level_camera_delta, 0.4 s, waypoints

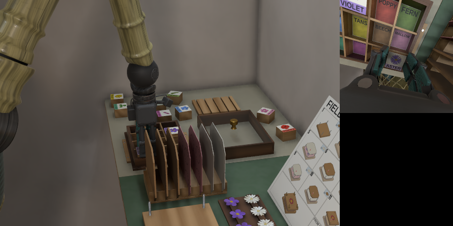R -95 777 1401, -1 100 0, 18 0 -98, 49. Base. Camera 832, -2 43 90, 100 4 0

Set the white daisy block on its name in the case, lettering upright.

R500496499500500500510 B500500500
